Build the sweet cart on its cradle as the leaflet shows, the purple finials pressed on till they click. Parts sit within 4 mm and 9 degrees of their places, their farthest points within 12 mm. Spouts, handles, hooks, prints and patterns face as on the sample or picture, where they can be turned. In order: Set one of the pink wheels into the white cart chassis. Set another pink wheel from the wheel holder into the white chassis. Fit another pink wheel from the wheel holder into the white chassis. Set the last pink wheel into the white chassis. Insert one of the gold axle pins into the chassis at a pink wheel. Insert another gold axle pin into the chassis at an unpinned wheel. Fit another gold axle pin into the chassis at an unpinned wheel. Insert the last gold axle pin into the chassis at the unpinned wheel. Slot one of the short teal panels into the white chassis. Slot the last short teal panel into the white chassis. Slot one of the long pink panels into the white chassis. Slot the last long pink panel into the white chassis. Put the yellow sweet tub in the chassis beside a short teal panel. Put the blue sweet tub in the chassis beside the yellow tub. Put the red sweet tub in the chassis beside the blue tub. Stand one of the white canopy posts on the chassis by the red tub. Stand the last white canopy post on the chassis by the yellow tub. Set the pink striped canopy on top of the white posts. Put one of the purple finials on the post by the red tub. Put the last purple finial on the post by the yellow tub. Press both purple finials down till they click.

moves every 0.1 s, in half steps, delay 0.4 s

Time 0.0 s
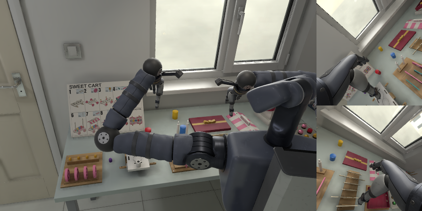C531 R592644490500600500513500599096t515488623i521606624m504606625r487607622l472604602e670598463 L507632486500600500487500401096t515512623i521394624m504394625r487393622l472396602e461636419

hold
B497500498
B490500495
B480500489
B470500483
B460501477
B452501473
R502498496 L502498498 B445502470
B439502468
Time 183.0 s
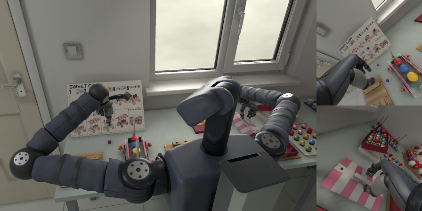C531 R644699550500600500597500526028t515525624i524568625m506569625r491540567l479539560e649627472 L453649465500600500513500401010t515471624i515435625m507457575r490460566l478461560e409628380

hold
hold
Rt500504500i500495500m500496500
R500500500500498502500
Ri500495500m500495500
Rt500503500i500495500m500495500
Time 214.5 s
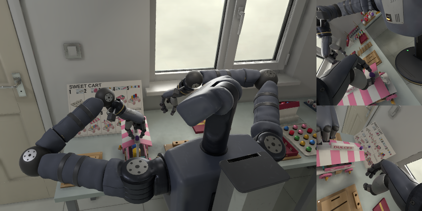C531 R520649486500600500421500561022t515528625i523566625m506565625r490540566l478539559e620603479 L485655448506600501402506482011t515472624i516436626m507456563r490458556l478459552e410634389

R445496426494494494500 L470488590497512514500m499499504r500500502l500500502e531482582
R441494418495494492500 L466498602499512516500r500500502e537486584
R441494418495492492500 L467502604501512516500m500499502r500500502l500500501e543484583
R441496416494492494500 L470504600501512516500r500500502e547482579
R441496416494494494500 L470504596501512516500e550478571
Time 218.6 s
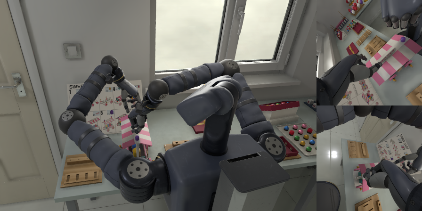C531 R489646442515598491415518550000t535565602i520542563m506540564r490537559l478537555e575590471 L470646490483598501402483500028t567436605i520377614m502408627r487436614l477454589e429623426

Lt492522521i495594484m500595496r505576512l508538512
Lt479529522i495575451m501594456r507600474l517572492
Lt476522514i497534451m502558441r506575442l518569462
Lt482516508i499505475m501516460l518537452
Lt491504500i500500494l508507471
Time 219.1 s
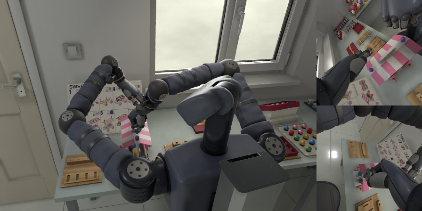C531 R489646442515598491415518550000t535565602i520542563m506540564r490537559l478537554e575590471 L470646490483598501402483500012t562402579i526383615m504366618r483364605l458387593e429623426

Lt498504502i500499495m500500493l499500488
R500504500 L500504500t499503501m500499495r500500498l499499497
R500522500 L500522500t500503501l499500498
R500542500 L502542502l501500499
R500552500 L502554502t501500499
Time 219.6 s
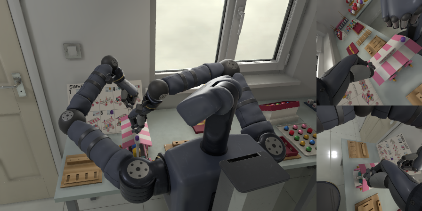C531 R489646442515598491415518550000t535565602i520542563m506540564r490537559l478537554e575590471 L470646490483598501402483500000t535432602i520459567m505461569r490463561l479463559e429623426

R500552502 L500552502t499500500
R500540500 L500540500t499500500
R500526498 L502528500
R500520498 L502520500
R502522500e496502498 L500522500
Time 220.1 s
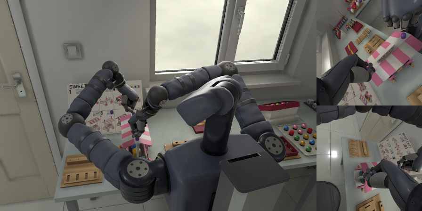C531 R489654442515598491415518550000t535565602i520542563m506540564r490537559l478537554e574593473 L471654490483598500402482500000t535435602i520458563m505460564r490463559l478463555e428627425

R502522502 L496522502m500499501
R502522502 L494522504
Rm499501502
hold
Rm499502502
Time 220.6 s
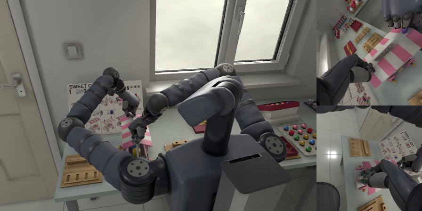C531 R489660442514599492415516550000t535565602i520542563m506539563r490537559l478537554e573595474 L472659490483599502401483500000t535435602i520458563m505461563r490463559l478463555e427631424

Lm500498503
R504524504m500502503 L490528503
R506530504 L484536505
R506532504 L484538507m500498504
Rm500502504
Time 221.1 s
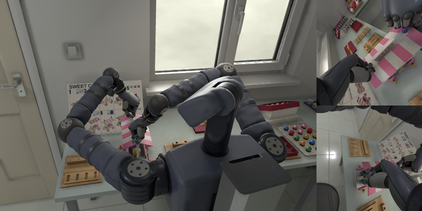C531 R489660442513599493415515550000t535565602i520542563m505539562r490537559l478537554e573595473 L472660490484599502401484500000t535435602i520458563m505461562r490463559l478463555e427631424

L488538507
Rm501502505 Lm500498505
hold
Lm500497505
R500524504m500503505 L492528505m500497505
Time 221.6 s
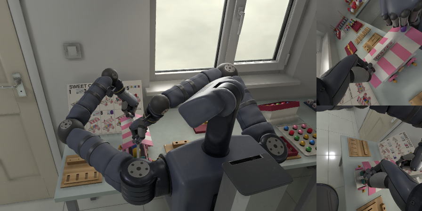C531 R489660442512599493414514550000t535565602i520542563m505539562r490538559l478537554e573595474 L471660490485599503401485500000t535435602i520458563m505461562r490463559l478463555e427632424

R500514504m499503506 L494518504e504494504
R498506504m499503505 L498508504m500497505e504486504
R500500502 L500500502
R500486500m500502503 L500486500
R500468500 L500468498m500499501
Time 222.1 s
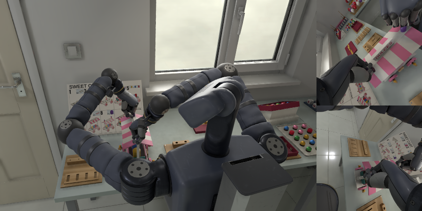C531 R489660442512599494414514550000t535565602i520542563m506540563r490538559l478537554e573595474 L471660490485599503401485500000t535435602i520458563m506460563r490463559l478463555e427632424

R512454507500496502500m500499498 L492454496498492498500m500501498
R531452514504492506500m500498497 L481454489500482494500m500502497
R556458530505488510500m500498496 L459460479501474490500m500502497
R576466541507484514500 L444468472501470488500
R587476550507482516500m500499498e631520522 L436478470501468486500m500501499
